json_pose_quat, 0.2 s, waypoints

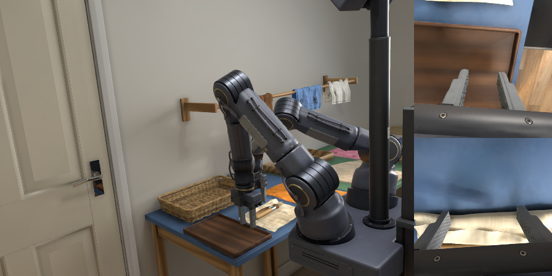R 521 -64 34, 0 0 -100, 5 -100 0, 92. L 370 147 67, 0 0 -100, -100 3 0, 40. Base. Camera -471 996 631, 75 -63 -20, -65 -76 -9
{"right": {"position": [0.521, -0.064, 0.034], "rotation": [0.002, 1.000, 0.023, 0.002], "gripper": 0.092}, "left": {"position": [0.370, 0.147, 0.067], "rotation": [0.003, 0.697, -0.717, 0.000], "gripper": 0.040}, "base": [0.000, 0.000, 0.000]}

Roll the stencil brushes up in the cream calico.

{"right": {"position": [0.516, -0.064, 0.034]}}
